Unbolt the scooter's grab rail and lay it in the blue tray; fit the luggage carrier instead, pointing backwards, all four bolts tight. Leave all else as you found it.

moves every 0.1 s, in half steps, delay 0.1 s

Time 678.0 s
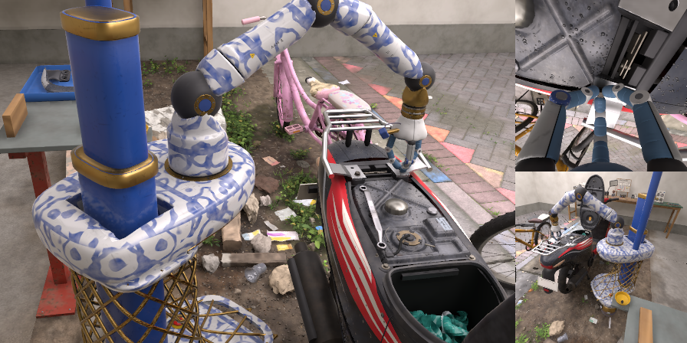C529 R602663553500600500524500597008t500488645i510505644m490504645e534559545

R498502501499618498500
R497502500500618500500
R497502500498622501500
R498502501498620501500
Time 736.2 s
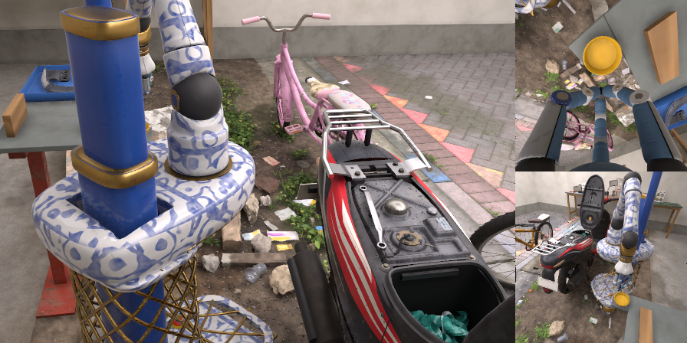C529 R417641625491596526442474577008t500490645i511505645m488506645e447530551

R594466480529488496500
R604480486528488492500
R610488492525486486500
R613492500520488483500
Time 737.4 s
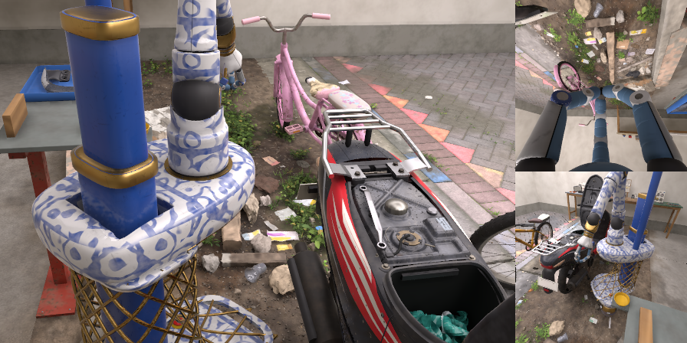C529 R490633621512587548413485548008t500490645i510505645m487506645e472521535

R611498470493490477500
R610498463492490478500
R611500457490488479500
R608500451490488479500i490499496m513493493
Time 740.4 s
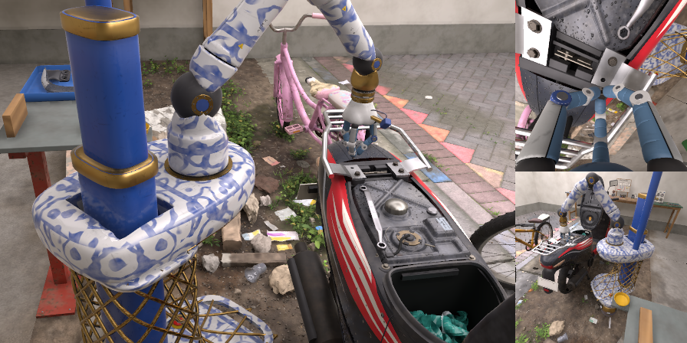C529 R570655558500600500400500493008t500490644i510506645m488506645e518537533

R500506497
R499514496m511495494
R499520496
R500518497
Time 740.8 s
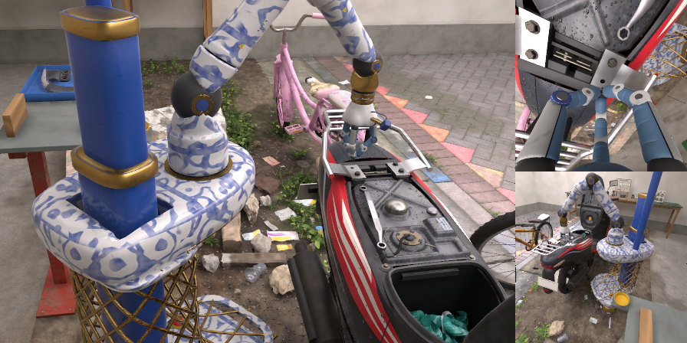C529 R570658558500600500400500493007t500490644i510506645m490506644e519538533

R500510497
Rt500501499i494499498m507497497
hold
Rt500502499
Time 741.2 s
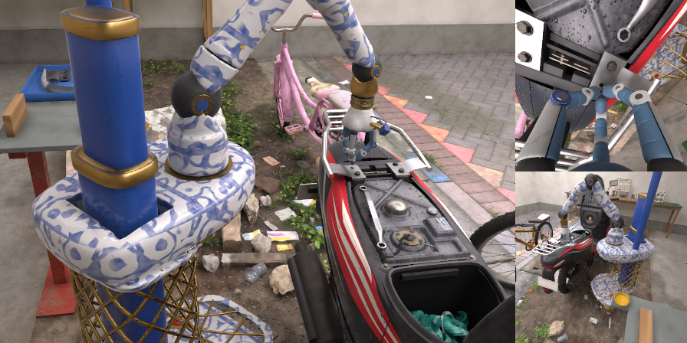C529 R570660557500600500400500493008t500489645i510506645m489506644e520538533

hold
R500502500
R500506500m507496496
R500506500
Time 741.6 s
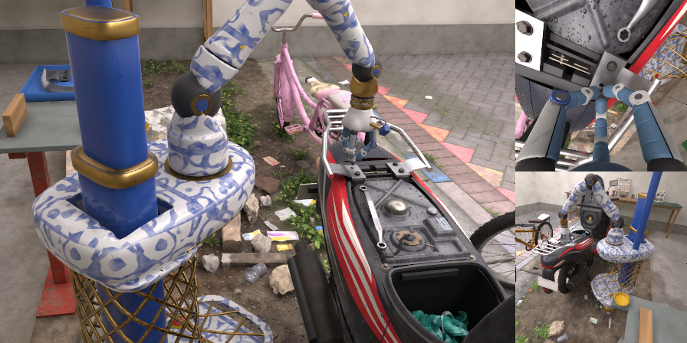C529 R570660557500600500400500493008t500489645i511506645m489506645e520539533

R500506500i494499497
R500506500m506496497
R500506500
R500508500m506497497
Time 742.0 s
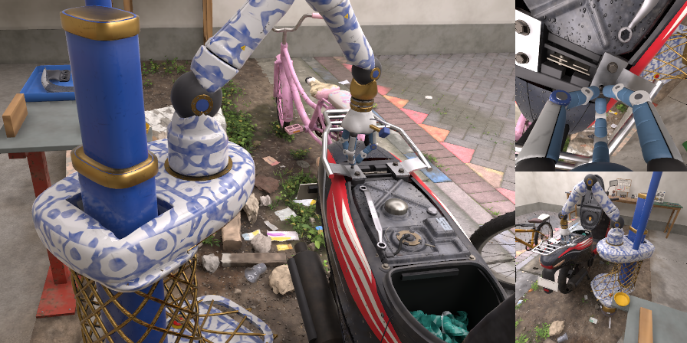C529 R570661557500600500400500493008t500489645i510506645m488506645e521539533

R500508500
R500500500t500504498m508497496
Ri493498497m508496496
R500500500
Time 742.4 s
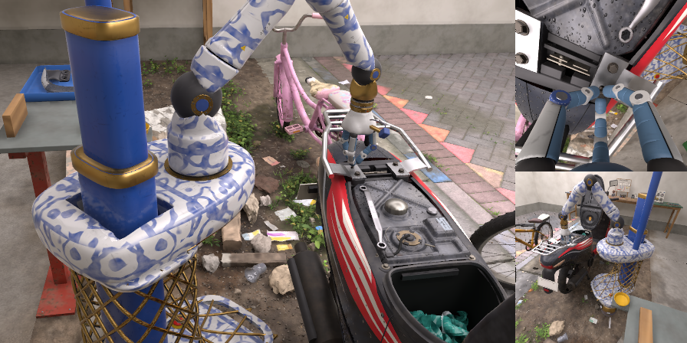C529 R570662557500600500400500493008t500489645i510506645m489506645e521539533

hold
hold
hold
Rt500503499i495498498m507496497
hold
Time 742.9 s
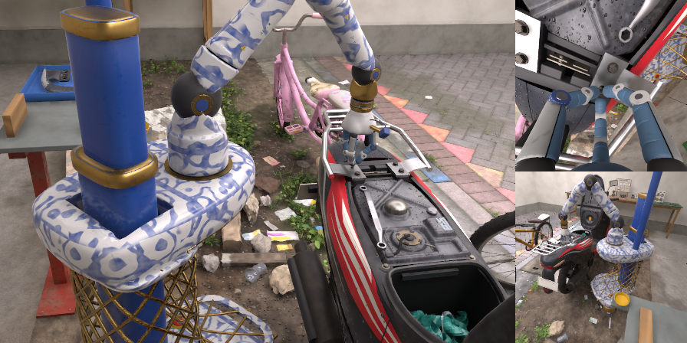C529 R570662557500600500400500493008t500489645i511506645m488506645e521539533

R500502500
Ri494498497m506496497
Rt500504498
Rt500505497i492497496m508495495
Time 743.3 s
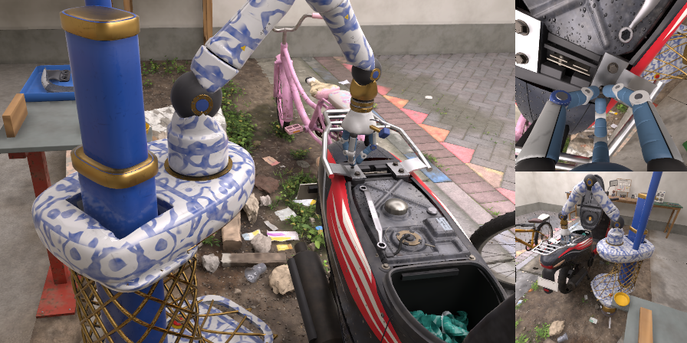C529 R570662557500600500400500493008t500489645i511505645m489506645e521539533

Rt500506496i491496495m509495494
R500498500t500507496m510494494
R498498501t500506497
R500498500
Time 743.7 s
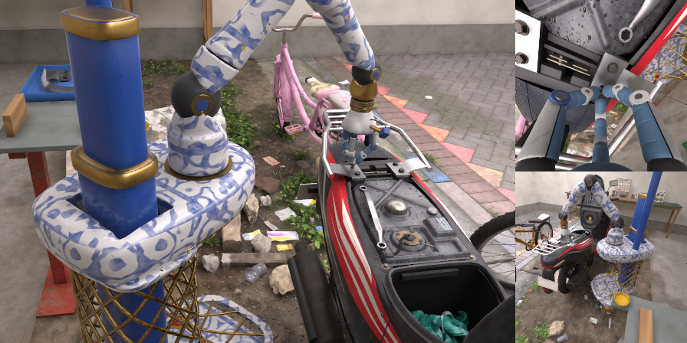C529 R570661558500600500400500493008t500489644i510505645m489505644e521539533

R503496500
R503498500
hold
R500502500
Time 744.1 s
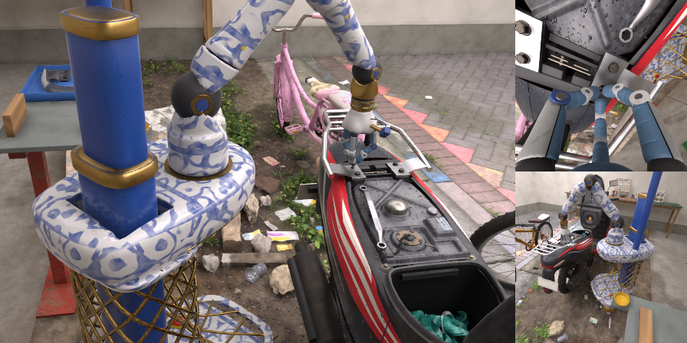C529 R570661558500600500400500493008t500489644i510505645m489505644e521539533

R500502500
R500504500
hold
R500502500
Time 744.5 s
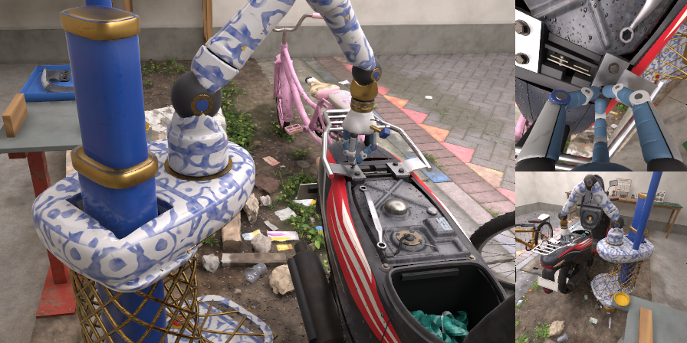C529 R570662558500600500400500493008t500489644i510505645m489505644e521540533

R500504500
hold
hold
Rt500507497i491496495m508495496
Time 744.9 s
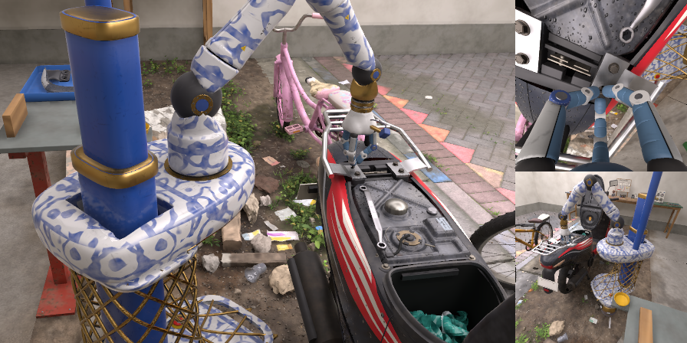C529 R570662558500600500400500493007t500489644i510505645m489505644e521540533

hold
R499502498
R500500497
hold
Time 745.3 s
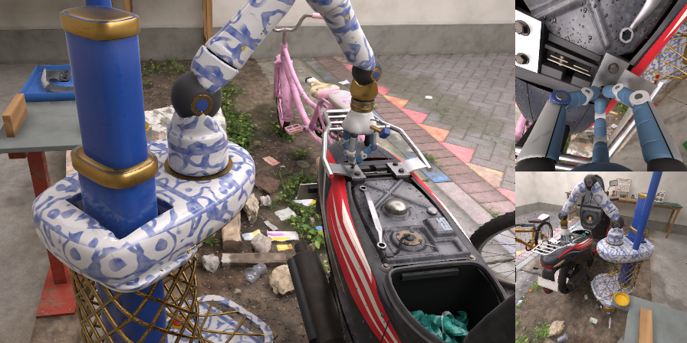C529 R570662557500600500400500493008t500489645i510505645m488505644e521539533

hold
R500502500t500506497i493496496m508496496
R500504500t500503499i496497498m506497498
Rt500504498i495497497m506497497
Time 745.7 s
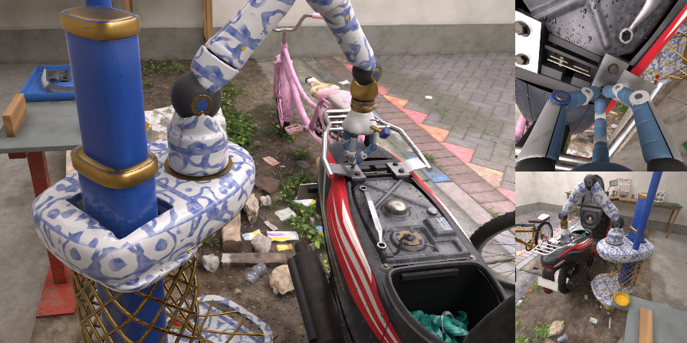C529 R570662557500600500400500493008t500489645i510505645m488505644e521540533

R497502500t500505497i493496496m507496496
R496500498t500507496i492495495m509495495
Ri491495495
R497498500
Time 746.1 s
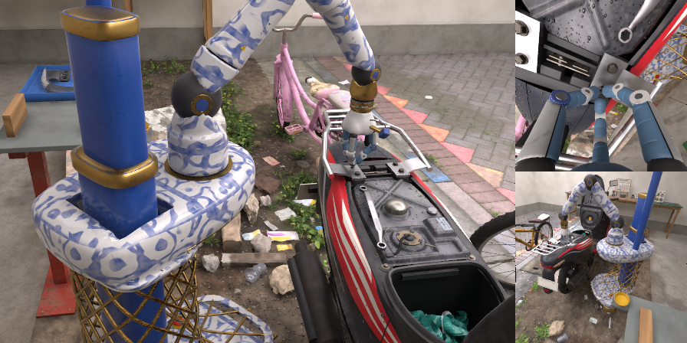C529 R570662557500600500400500493008t500489644i511505645m488505644e521539533

R497496503
hold
R498500501
R500502500
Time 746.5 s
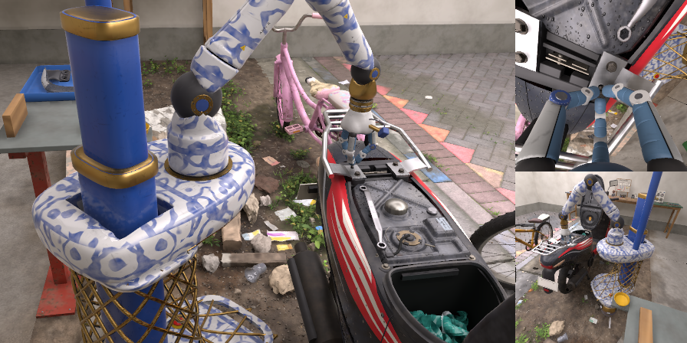C529 R569661558500600500400500493008t500489644i511505645m488505644e521539533

R500502500
R500502500
R500504500
hold
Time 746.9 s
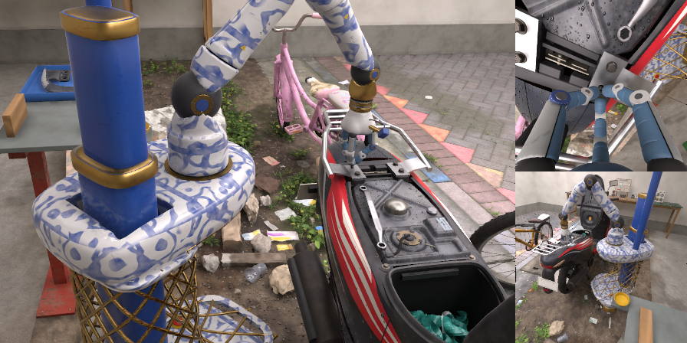C529 R569662558500600500400500493008t500489644i511505645m489505644e521539533

hold
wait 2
R502502499
hold
hold
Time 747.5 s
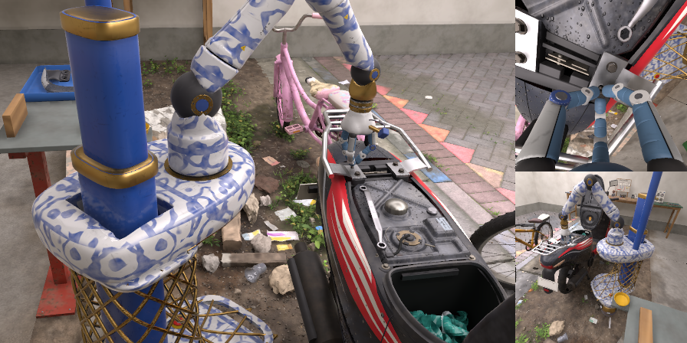C529 R570662557500600500400500493008t500489644i511505645m489505644e521539533

R500502500
R500498503
R503500503
R504498502
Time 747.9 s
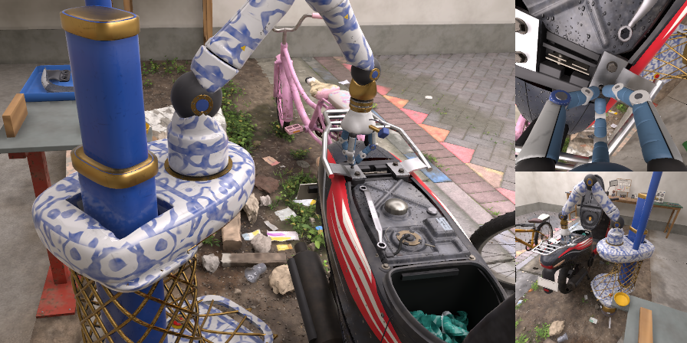C529 R570662558500600500400500493008t500489644i511505645m488505644e521539533

R504496502
R501498502
R498502501
hold
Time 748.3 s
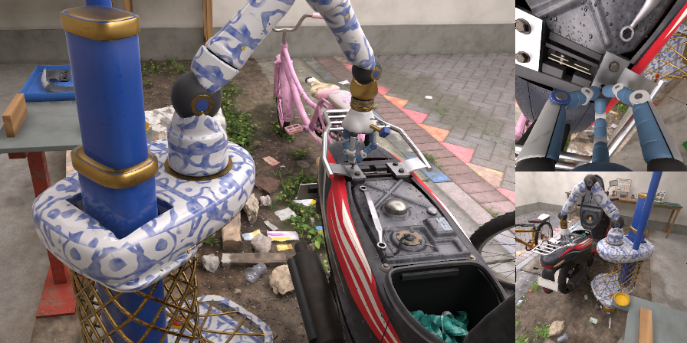C529 R570661558500600500400500493008t500489644i511505645m488505644e521539533

R500502500
R500504500
hold
R499504498
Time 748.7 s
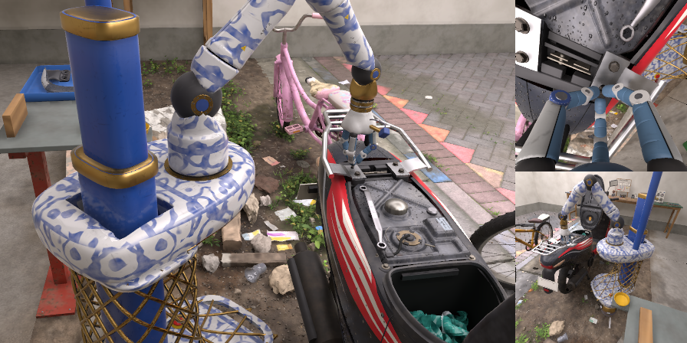C529 R570662558500600500400500493008t500489644i511504645m489505644e521540534

R500502497
R503500497i491496495m508494496
hold
R502498499
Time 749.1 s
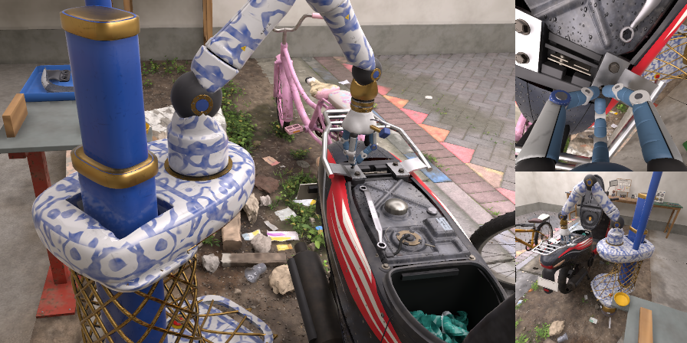C529 R570662558500600500400500493008t500489644i510505645m488505645e521540533

R502496499
R502498499
R500502497
hold
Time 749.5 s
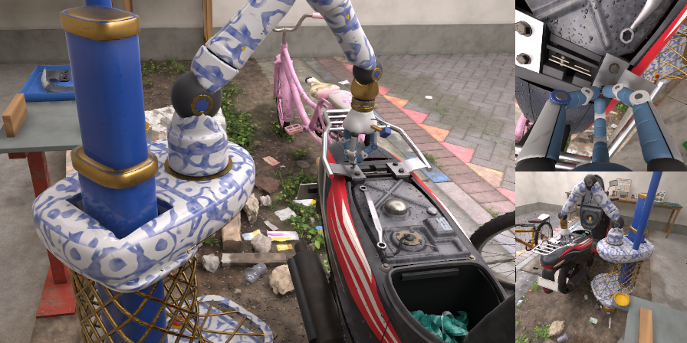C529 R571662557500600500400500493008t500489644i510505645m488505645e521540533

R500502500
R500502500
R500504500
R500504503
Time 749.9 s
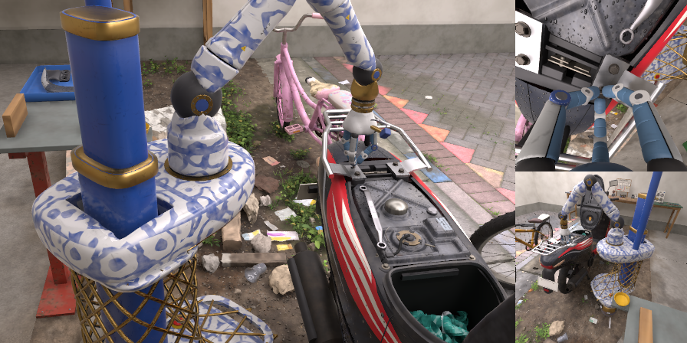C529 R571662557500600500400500493008t500489644i510505645m488505645e521540533

R498500501
R500498497
R500500497
R499498498m510495495
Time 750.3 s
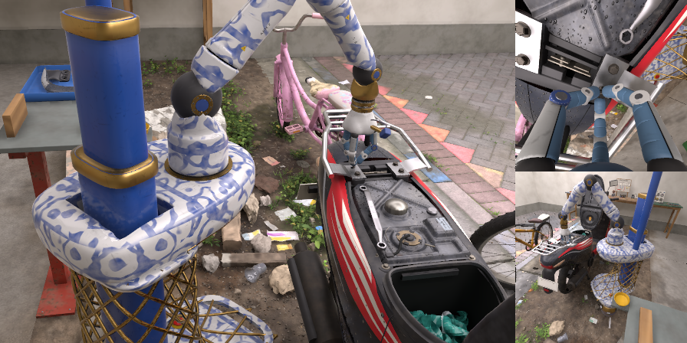C529 R571662557500600500400500493008t500489644i510505645m488505645e521540533

R497496500
R497498500
hold
R500502500
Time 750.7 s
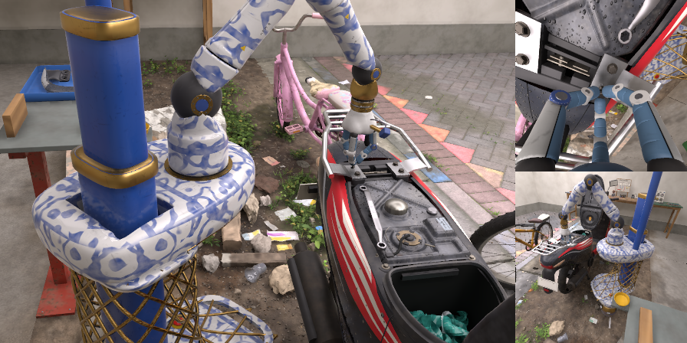C529 R570661557500600500400500493008t500489644i510505645m488505645e521539533

R500502500
R500502500t500507496i492495496
R500504500
hold
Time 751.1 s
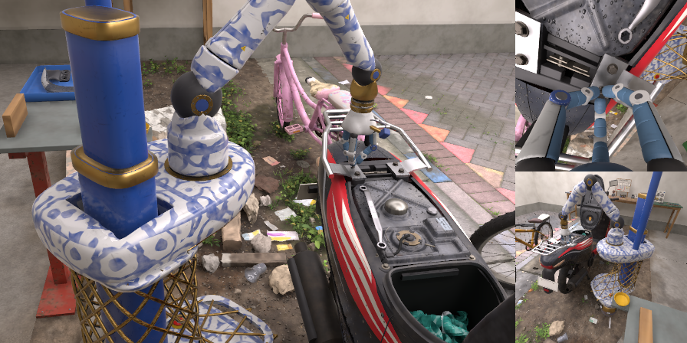C529 R570662557500600500400500493008t500489644i511505645m488505645e521539533

hold
hold
R502502499
hold
hold
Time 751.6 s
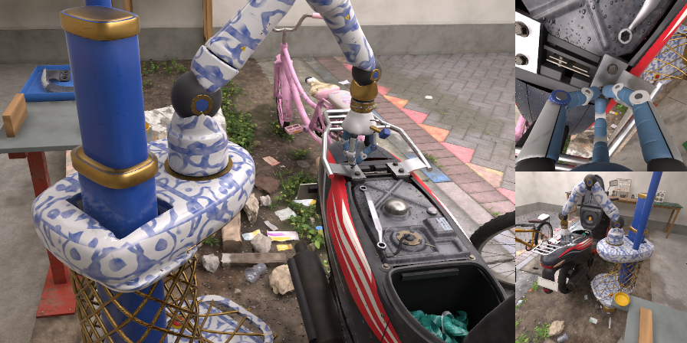C529 R570662557500600500400500493008t500489644i511505645m488505645e521539533

hold
hold
R499498498
hold
R497498500
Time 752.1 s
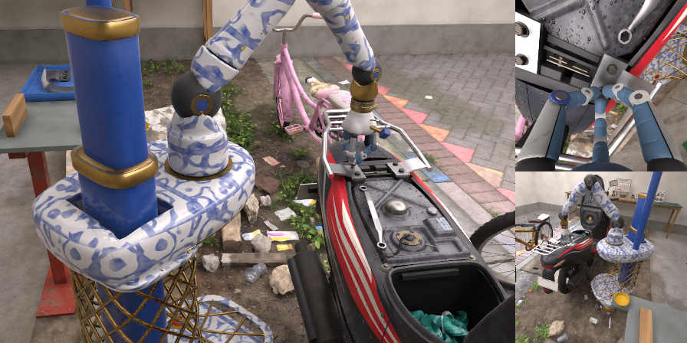C529 R570662557500600500400500493008t500489644i511505645m488505645e521539533

R496498501
hold
hold
R500502500
hold
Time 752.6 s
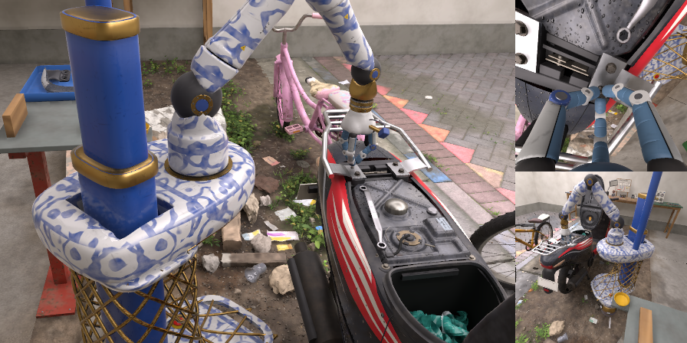C529 R569661557500600500400500493008t500489644i511505645m488505645e521539533

R500502500
R499504498
hold
R501502502
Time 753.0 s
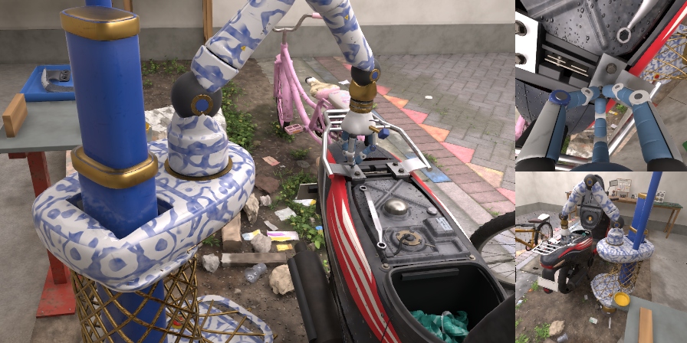C529 R569662557500600500400500493008t500489644i511505645m488505645e521539533

R501502502
R500504500
hold
R500502500
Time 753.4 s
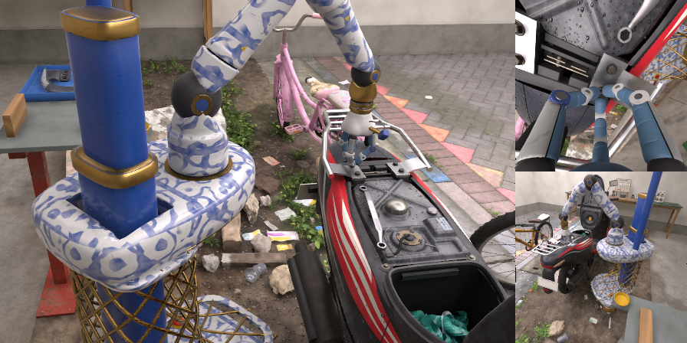C529 R569663557500600500400500493008t500489644i511505645m488505645e522540533

hold
R500502500
R500502500
R500504500
hold
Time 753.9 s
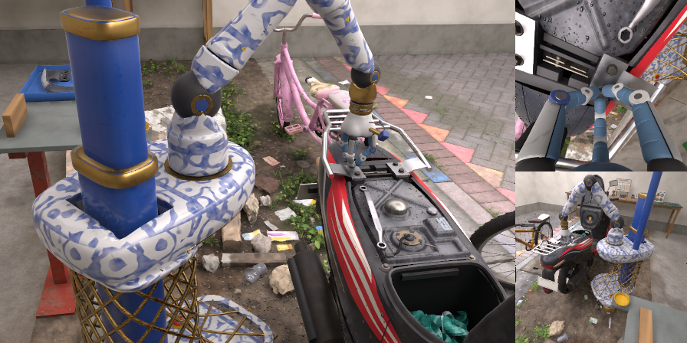C529 R570663557500600500400500493008t500489644i511504645m489505644e522540533

R500504500501500502500
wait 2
R500502500
hold
R500500500
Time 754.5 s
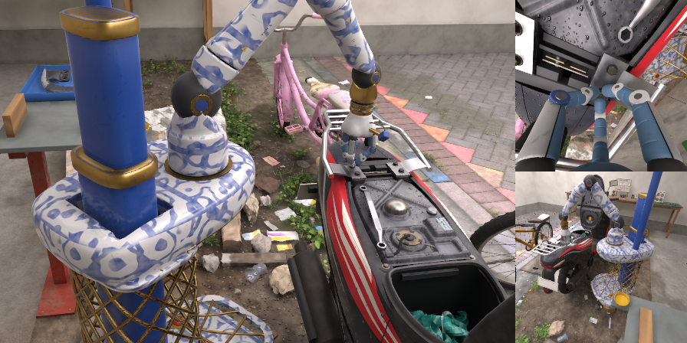C529 R570663557499600501400499493008t500489644i511504645m489505645e522540533

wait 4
R498500501499548498500
R498500501497596500500
R497500500497614500500i490497495m508494496
R497500500499614498500
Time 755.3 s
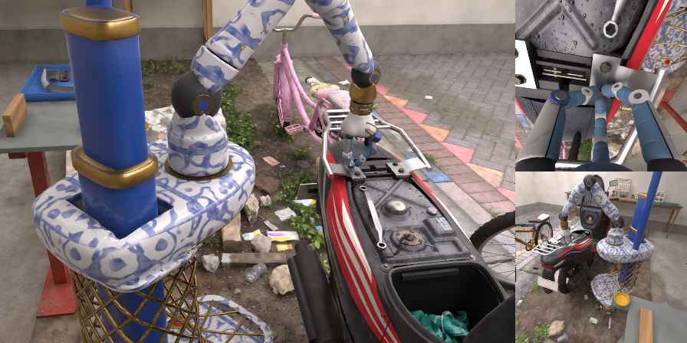C529 R569663557500600500412500547008t500488645i511503645m489505645e520540537

R498500501499618498500
R500500500500618500500
R500500500500616500500e484506540
R500500500498616501500
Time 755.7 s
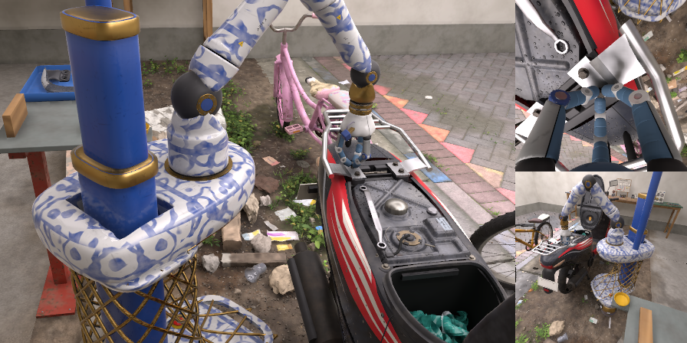C529 R569663557500600501469500595008t500488644i511504645m489505645e517540545

R500500500498616501500
R500500500497616500500
R499500498497614500500
R499500498499614498500m507493495
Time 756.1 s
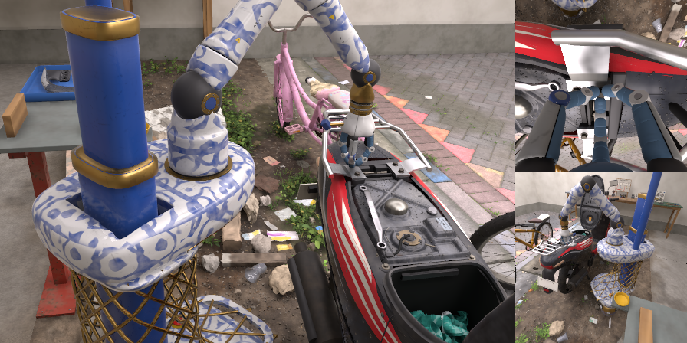C529 R569663557500600500554500584008t500488644i511504645m489505645e514542553

R499500498500614500500
R500500500500616500500e484518540
R500500500500614500500
R499500498499616498500
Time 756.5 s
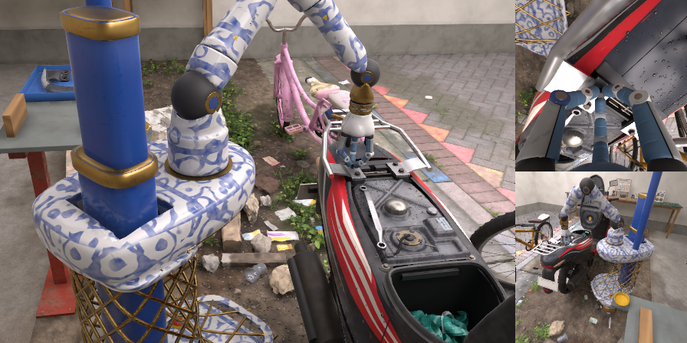C529 R569663557500600500599500513008t500489644i511504645m488505645e510545560

R499500498497614500500
R499500498498616501500
R499500498500618500500e486526539
R499500498500616500500
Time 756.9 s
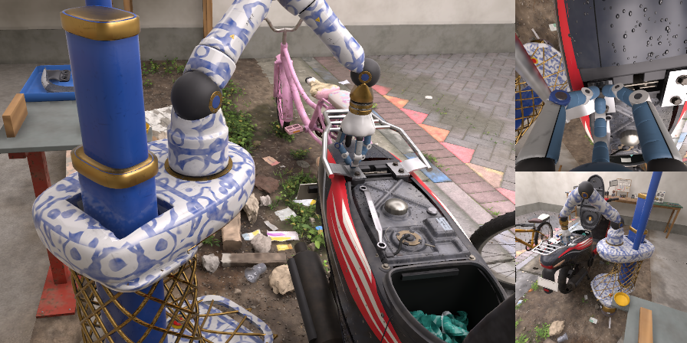C529 R570663557500600500574500433008t500489644i511504645m488505645e507550568

R499500498499614498500
R499500498499616498500
R499498498498616501500
R497494500500616500500e485530532
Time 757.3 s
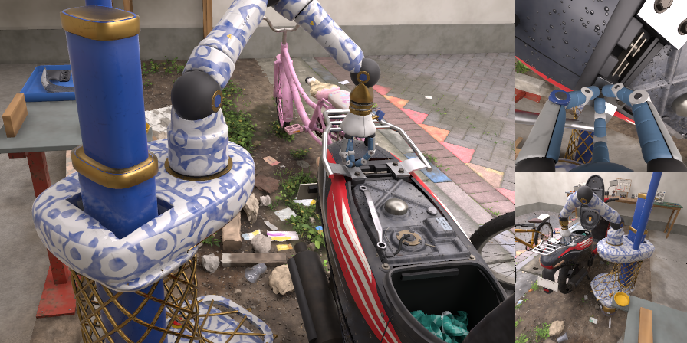C529 R570663557500600500496500400008t500489644i511504645m488504645e504556575

R497492500500616500500
R497492500500608500500
R499494498500566500500
R498500501498524501500t500500501i495499498m504501499
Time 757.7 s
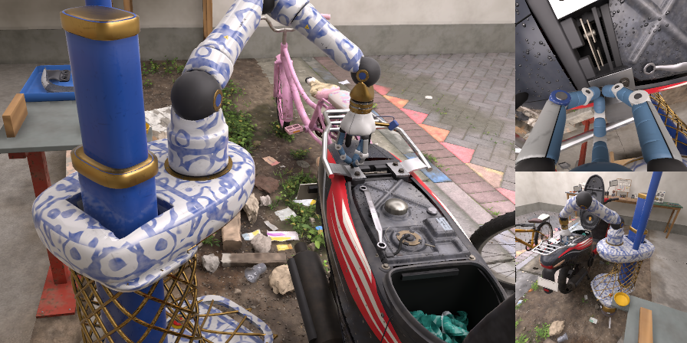C529 R569662557500600500424500435000t500492642i507503644m491502643e502560580

R500502500t500501501i496498498m505501499
Rt500502500i495497497m506500498
Ri494497496m506498497
R500502500500498500500t500499500i498499498m502500499
Rt500493502i504503501m496503501
Rt500489503i508505503m492505503
